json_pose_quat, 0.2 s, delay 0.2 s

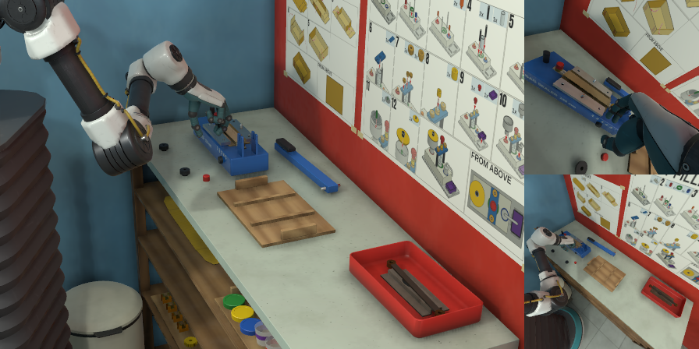R 403 -438 104, 1 -1 -100, 48 -88 1, 30, tips 15 24 124, 24 69 126, 6 69 125, -10 41 65, -21 39 59. Base. Camera -1464 -777 859, 90 10 -42, 11 -99 0
{"arm": {"position": [0.403, -0.438, 0.104], "rotation": [0.005, 0.969, 0.246, 0.004], "gripper": 0.030, "thumb": [0.015, 0.024, 0.124], "index": [0.024, 0.069, 0.126], "middle": [0.006, 0.069, 0.125], "ring": [-0.010, 0.041, 0.065], "little": [-0.021, 0.039, 0.059]}, "base": [0.000, 0.000, 0.000]}

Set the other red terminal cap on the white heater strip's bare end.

{"arm": {"position": [0.344, -0.442, 0.059], "rotation": [0.002, 0.969, 0.246, 0.001], "index": [0.024, 0.070, 0.125], "middle": [0.007, 0.068, 0.125], "little": [-0.021, 0.039, 0.060]}}
